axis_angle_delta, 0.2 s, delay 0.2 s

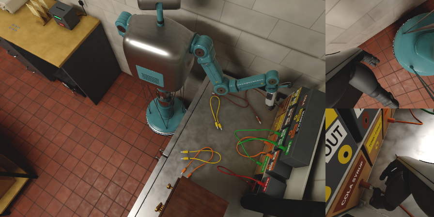R 29 -771 1135, 35 -59 -72, -86 11 -50, 14, tips 16 27 106, 17 67 108, 7 44 72. L 93 230 657, -75 -4 -66, -65 -16 75, 96, tips 15 12 123, 21 -106 124, 4 -106 125. Base. Camera -701 -373 2282, 33 20 -92, 41 -91 -5

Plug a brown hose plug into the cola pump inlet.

right position: -1.2 2.0 1.2; rotation: -0.01 0.64 -0.77 4.6; gripper: 1.2; thumb: 0.2 0.0 0.0; index: 0.0 -0.1 0.0; middle: 0.0 -0.1 0.3
left position: 0.0 0.0 0.0; middle: 0.0 0.0 0.0
